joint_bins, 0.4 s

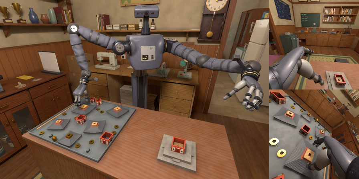R joints 9 118 -85 127 -29 -36 153, 213 -543 70, 0 0 -100, 81 -59 0, 70, tips 15 4 124, 24 89 125, 6 89 125, -10 40 66, -21 39 60. L joints 73 17 -33 32 91 -58 -16, 787 145 293, 3 -70 -71, -93 24 -28, 96, tips 15 12 123, 21 -106 124, 4 -106 125, -13 -107 122, -28 -104 102. Torso joints 711. Base. Camera 1151 -387 580, -88 23 -42, 26 97 -1

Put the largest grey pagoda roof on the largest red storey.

128 118 127 122 129 123 126 186 128 128 128 128 128 128 128 128 128 128 128 128 128 128 128 128 128 128 127 128 128 128 255 128 128 128 128 128 128 128 128 128 128 128 128 128 128 128 128 128 128 128
